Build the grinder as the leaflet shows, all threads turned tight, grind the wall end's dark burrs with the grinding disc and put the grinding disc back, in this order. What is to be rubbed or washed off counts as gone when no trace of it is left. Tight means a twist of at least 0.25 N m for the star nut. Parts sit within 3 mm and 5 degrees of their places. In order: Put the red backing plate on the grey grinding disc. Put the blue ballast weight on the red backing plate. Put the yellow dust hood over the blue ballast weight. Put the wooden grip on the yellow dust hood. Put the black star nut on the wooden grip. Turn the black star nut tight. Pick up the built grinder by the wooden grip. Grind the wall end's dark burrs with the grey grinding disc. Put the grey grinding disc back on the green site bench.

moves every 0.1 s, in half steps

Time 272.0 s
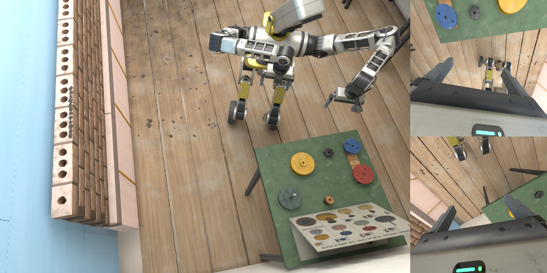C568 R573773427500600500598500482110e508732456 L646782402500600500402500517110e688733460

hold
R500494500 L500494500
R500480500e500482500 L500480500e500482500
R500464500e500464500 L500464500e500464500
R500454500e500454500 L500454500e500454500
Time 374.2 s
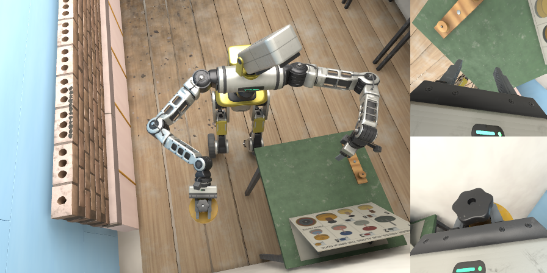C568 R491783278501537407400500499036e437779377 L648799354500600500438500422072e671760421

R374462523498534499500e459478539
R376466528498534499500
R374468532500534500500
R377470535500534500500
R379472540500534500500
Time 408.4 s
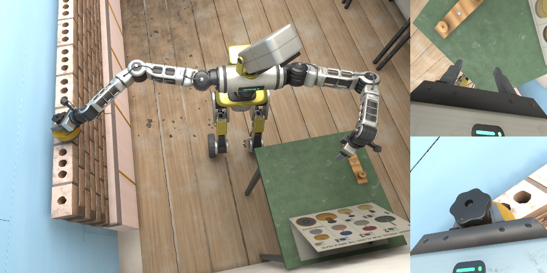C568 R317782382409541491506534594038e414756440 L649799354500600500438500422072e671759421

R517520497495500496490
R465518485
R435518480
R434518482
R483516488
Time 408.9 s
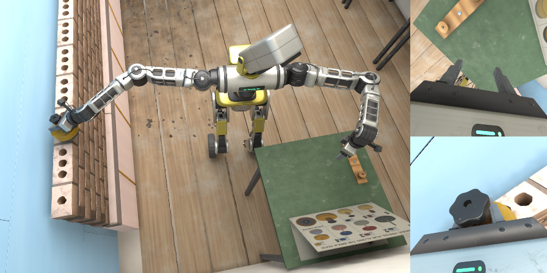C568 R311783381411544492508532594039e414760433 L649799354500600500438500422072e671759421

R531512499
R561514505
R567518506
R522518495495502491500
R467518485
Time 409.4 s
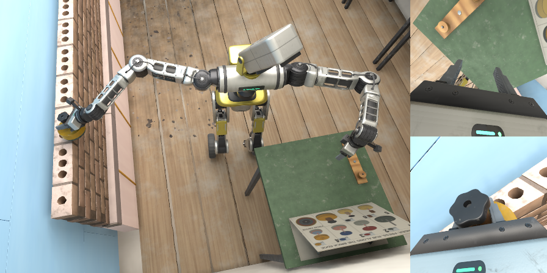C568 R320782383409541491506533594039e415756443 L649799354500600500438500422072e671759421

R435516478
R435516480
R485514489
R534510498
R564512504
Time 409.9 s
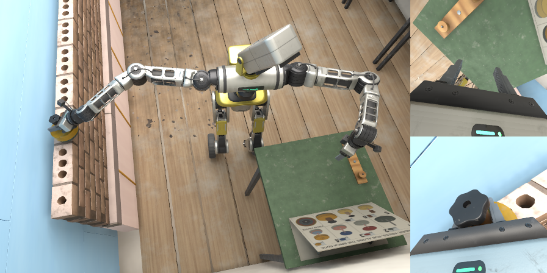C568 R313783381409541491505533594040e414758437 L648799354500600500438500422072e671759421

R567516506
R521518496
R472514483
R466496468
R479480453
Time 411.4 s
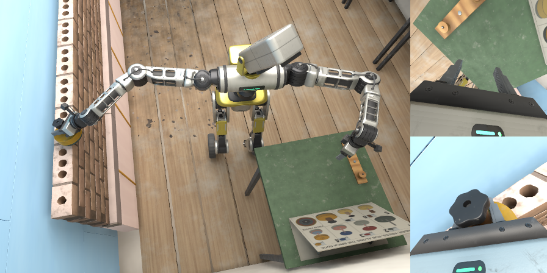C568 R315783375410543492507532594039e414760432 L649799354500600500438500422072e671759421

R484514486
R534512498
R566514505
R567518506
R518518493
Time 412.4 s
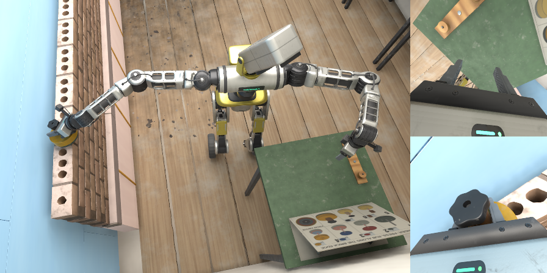C568 R312783374410543491506532594040e413761429 L649799354500600500438500422072e671759421

R564514504
R567518506
R518518493
R472514479
R469496462
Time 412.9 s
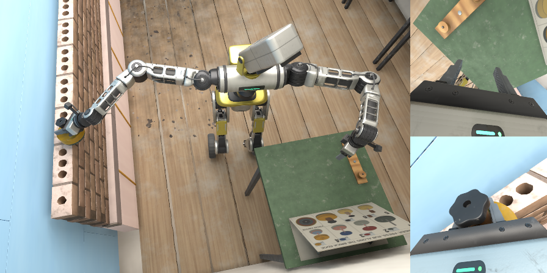C568 R320783377410542491506533594039e414757436 L649799354500600500438500422072e671759421

R486480452
R481494454
R467518466
R496526485496498500500
R537520497495498502490
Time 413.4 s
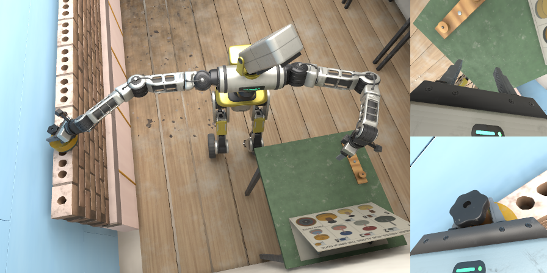C568 R313783368410543490506533594041e414764424 L649799354500600500438500422072e671759421

R559516509496500500490
R566516503495500498490e502474554
R520518494495500496490
R471518481
R442516474
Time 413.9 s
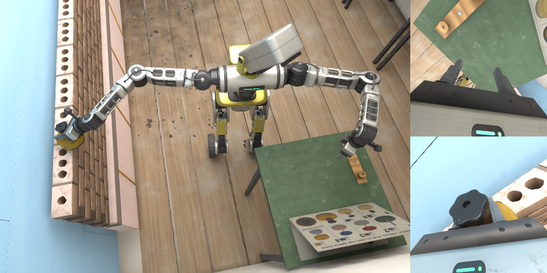C568 R320783370410542491506532594040e414760431 L649799354500600500438500422072e671759421

R441516476
R488514488
R537510497
R565512502
R570518505
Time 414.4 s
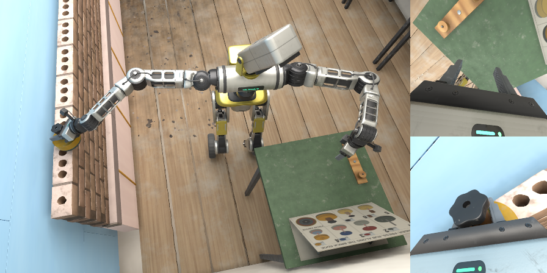C568 R319782369409540489503533594040e413759432 L648799354500600500438500422072e671759421

R522518495
R471518481
R442516474
R441516476
R488514488
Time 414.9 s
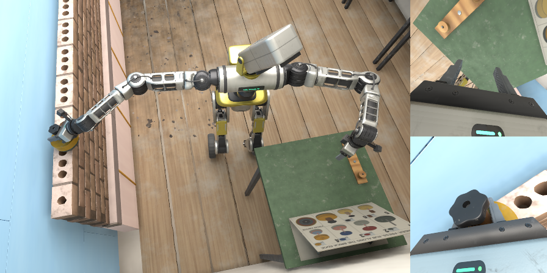C568 R313783368410543491506532595040e414764423 L649799354500600500438500422072e671759421

R537510497
R565512502
R570518505
R520518494
R475514482
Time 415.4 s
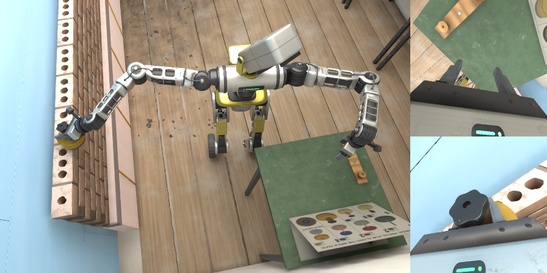C568 R322782371408539490504533594040e414757434 L649799354500600500438500422072e671759421

R470494478
R487474479
R504468486
R506478496496500500490
R503490503498500499490
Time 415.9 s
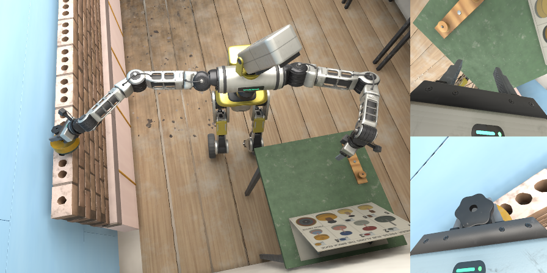C568 R318780367410542489505534594036e413761428 L648799354500600500438501422072e671759421

R503492503498500499490
R503492503498500499490
hold
hold
hold
R511484496
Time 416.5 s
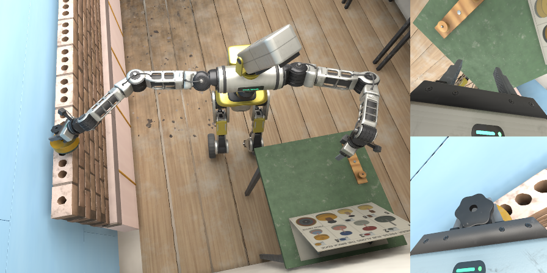C568 R317780367410542489505534594036e413761428 L648798354500600500438501422072e671759421

R520474489500498500500
R541464481504496502500
R563460477511496505500
R583464476515494505500e499496517
R594472476520492504500e501494518
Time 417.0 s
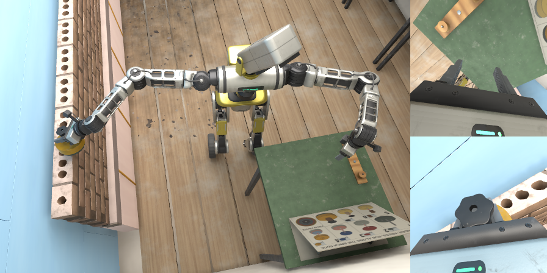C568 R330773362409541490501526597036e414759431 L648798354500600500438501422072e671759421

R598476476522490505500e501492513
R600478477524490506500
R597478478522492505500
R588480480520492504500
R566482484514494504500
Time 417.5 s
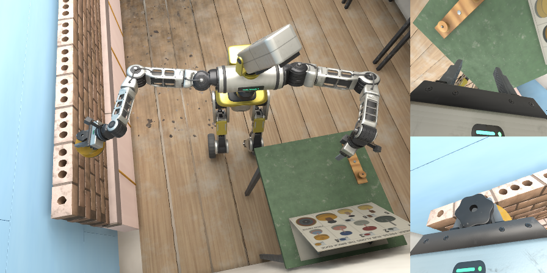C568 R355769356408538490491505599036e414758432 L648799354500600500438501422072e671759421

R543486491510496502500
R523492497
R509492500
hold
R504492502500500500500
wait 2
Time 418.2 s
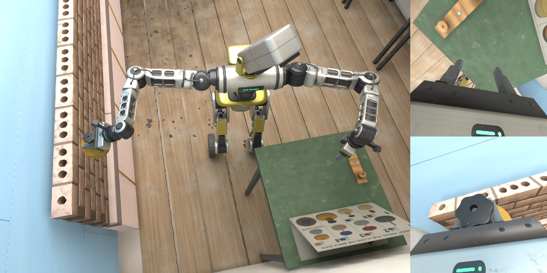C568 R360768354408537490489500599036e414759431 L648799354500600500438501422072e671759421

hold
R515496487500496500500
R529502469500490500500
R550508441501478498500
R566512420501470498500
R579516410501468498500
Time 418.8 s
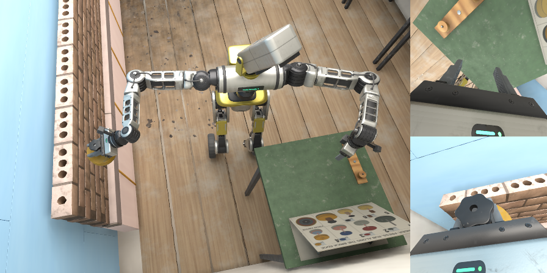C568 R369770342410537477475500597036e413761426 L648799354500600500438501422072e671759421

R586518409501466498500
R592516412500464500500
R595514415500464500500
R597516419501464498500
R598516421501466498500
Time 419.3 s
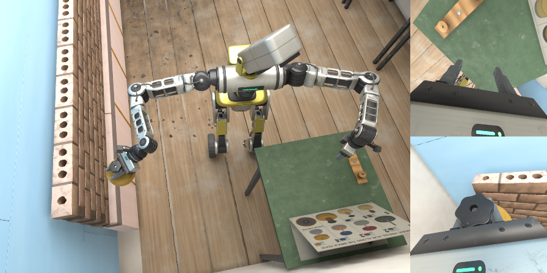C568 R393777318422538449445500584036e415769414 L648799354500600500438501422072e671759421

R603516425501466498500
R606514429501466498500
R608514434501464498500
R610516439500464500500
R613516443500466500500e521520457
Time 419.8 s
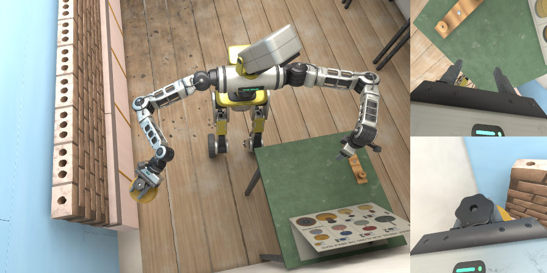C568 R419782301440538429423500564036e420778401 L648799354500600500438501422072e671759421

R618516447501466498500
R618512452501466498500
R620516457501466498500
R620516461501466498500
R622516467503466499500
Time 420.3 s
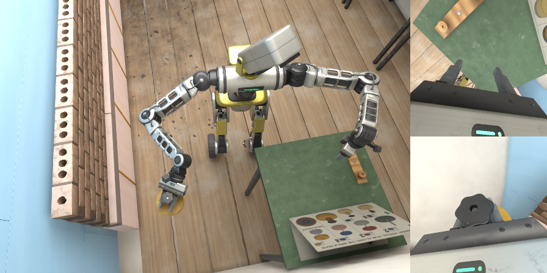C568 R450789286466538414407500537036e428784389 L648799354500600500438501422072e671759421

R622514471502466501500
R625514475500466500500e537512462
R624514481501466498500e539510462
R627514486503466499500e540512463
R627514491502466501500e542510464
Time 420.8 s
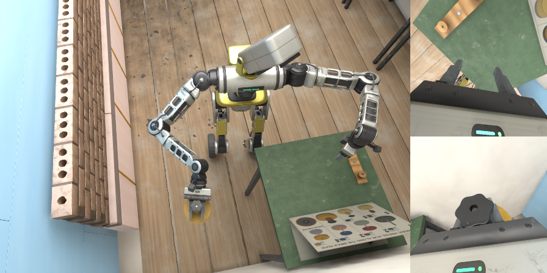C568 R487795278497539408400500503036e439789379 L648799354500600501438501422072e671759421

R628514493500468500500e546512466
R627514500502468501500e547512468
R627514504503466499500e549510469
R627512510503466499500e548506471
R627514515502468501500e552506473
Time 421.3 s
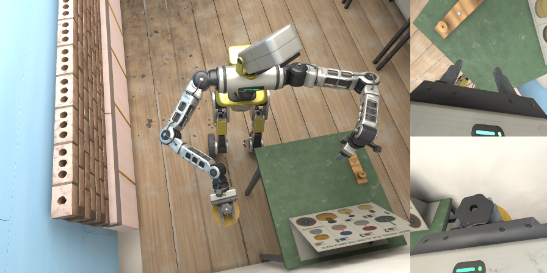C568 R518801277522539411403500476036e452793371 L649799354500600500438501422072e671759421

R625514518502468501500e553502473
R625514523502468501500e555500474
R623514528502468501500e556500477
R625514534502468501500e558498478
R622512537502468501500e560494478
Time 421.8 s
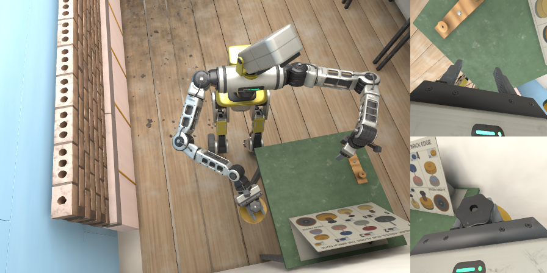C568 R555807283549540422416499446036e468794364 L649799354500600500438501422072e671759421

R621514543503468499500e560496483
R619512547502468501500e562490484
R618512550502468501500e566486484
R614512553502468501500e565484487
R611514556502470501500e568484491
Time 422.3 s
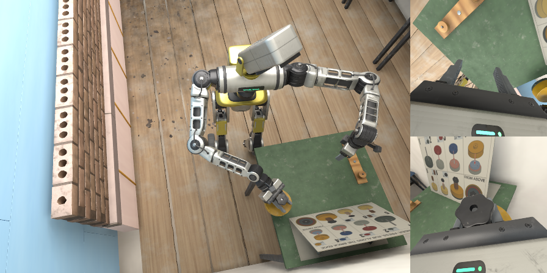C568 R587813294570540440435500424036e485793361 L649799354500600500438501422072e671759421

R597514552502472501500
R580516547502478501500
R548520530502486501500
R521522516
R502524505501498503500
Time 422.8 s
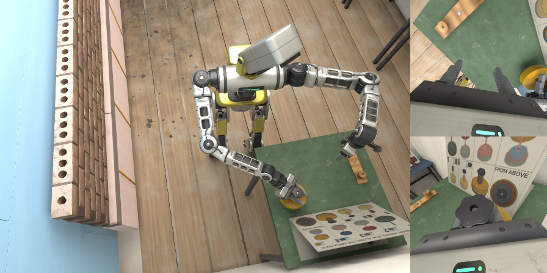C568 R605818303579540453448500414036e497792361 L649799354500600500438500422072e671759421

R500524504
R498524504
R498524504
R498514504
R498506504
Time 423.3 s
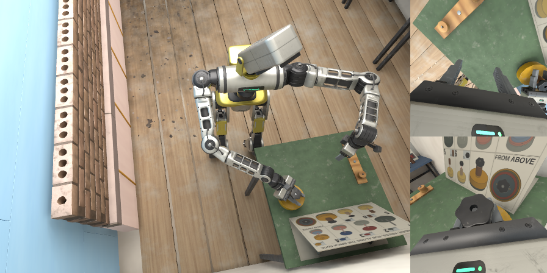C568 R605827303578541453449500414036e498795363 L649799354500600500438500422072e671759421

R498500504
hold
hold
R499492502
hold
R499492502501500503500
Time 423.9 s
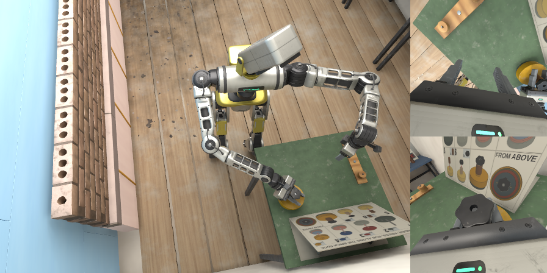C568 R605827303579541453449500414036e498796363 L649799354500600500438500422072e671759421

hold
hold
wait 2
R497496503
R495496502
hold
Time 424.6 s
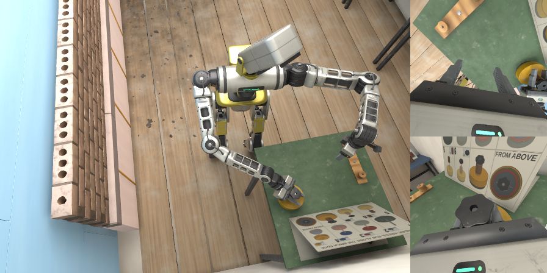C568 R605828304578541453449500414036e498796363 L649799354500600500438500422072e671759421

hold
hold
R498494504
R498496504
R499500502
R499502502500500500500
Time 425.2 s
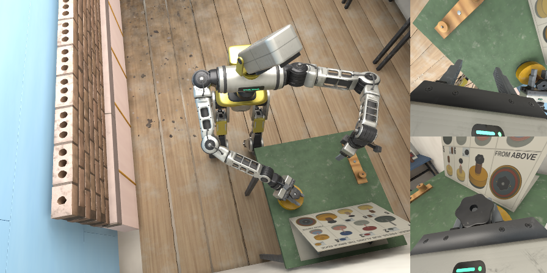C568 R604828303578541453449500414036e498796363 L649799354500600500438500422072e671759421

R499504502
R497502501500500500500
R497500501
R498500504
hold
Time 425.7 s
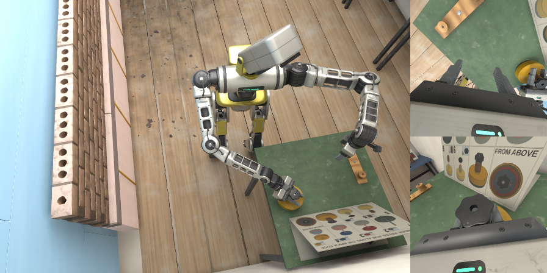C568 R605829303579540453449500414036e498797363 L649799354500600500438500422072e671759421

hold
hold
R499504502498500499539
hold
R497508501
hold
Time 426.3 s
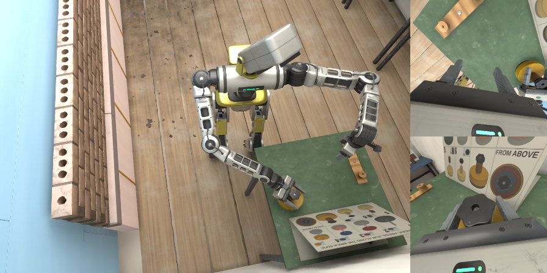C568 R605829304579539453449499414075e499797364 L649799354500600500438500422072e671759421

R496504500
R492496503
R483488508
R473478516
R458472525e442504498
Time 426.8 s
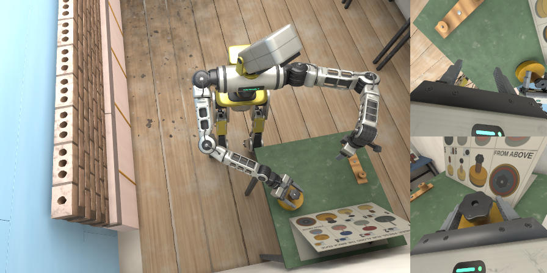C568 R602828305579540453449500414075e494799364 L649799354500600500438500422072e671759421

R443470534
R437466538
R436460540
R446450533
R458440525
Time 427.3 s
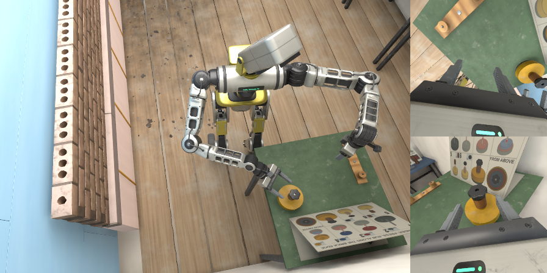C568 R585817315579540453449499414075e474799365 L649799354500600500438500422072e671759421

R472442518e466466492
R483456510e480470491
R491474505
hold
hold
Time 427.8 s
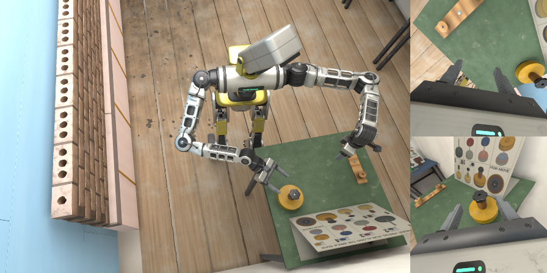C568 R581807318579540453449499414075e469794364 L649799354500600500438500422072e671759421

hold
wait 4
R501500498
hold
hold
hold
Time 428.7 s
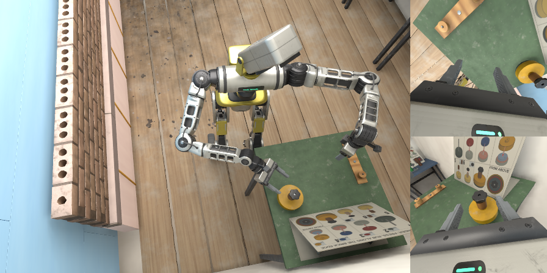C568 R581807317579540453449499414075e469794364 L649799354500600500438500422072e671759421

hold
hold
hold
hold
hold
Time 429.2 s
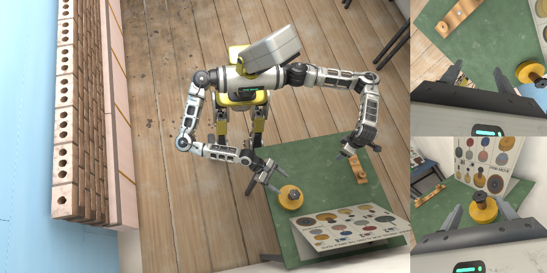C568 R581807317579540453449499414075e469794364 L649799354500600500438500422072e671759421

done
